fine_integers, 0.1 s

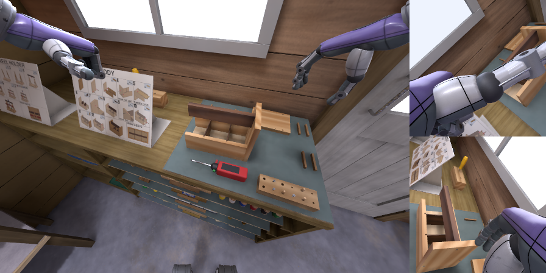R 442 -251 334, 0 0 -100, 82 57 0, 62, tips 15 9 124, 21 86 125, 4 85 125, -12 86 121. L 444 240 334, 0 0 -100, -82 58 0, 5, tips 123 -19 42, 24 -45 57, 2 -33 62, -10 -38 59. Base. Head 0 49. Camera 161 -1 501, 66 0 -76, 0 -100 0
44234,-25065,33446,14558,27837,69,6203,1497,851,12416,2067,8573,12544,373,8534,12494,-1235,8563,12141,44417,23987,33434,-14432,27886,-8,521,12295,-1868,4186,2392,-4487,5737,227,-3290,6206,-963,-3803,5889,0,0,0,1,8551

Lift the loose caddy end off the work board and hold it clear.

44153,-24926,33512,14548,27815,76,6226,1430,845,12401,2071,8571,12546,378,8558,12494,-1230,8636,12139,44341,24108,33423,-14437,27881,-23,532,12320,-1813,4249,2392,-4487,5728,201,-3323,6297,-955,-3736,5881,168,-938,375,-23,8519
